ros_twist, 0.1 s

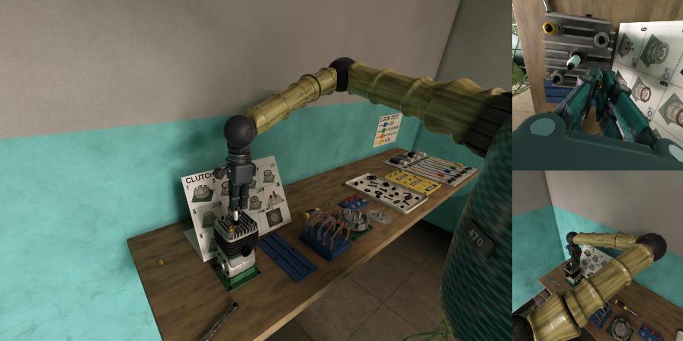R 647 -262 236, 1 0 -100, 65 -76 1, 8. Base. Camera 453 347 642, 21 -89 -41, -97 -24 4

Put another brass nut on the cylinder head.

twist: {linear: {x: 0.001, y: 0.000, z: -0.025}, angular: {x: 0.00, y: 0.00, z: 0.00}}
gripper: {position: 0.000}
cmd_vel: {linear: {x: 0.000, y: 0.000}, angular: {z: 0.00}}
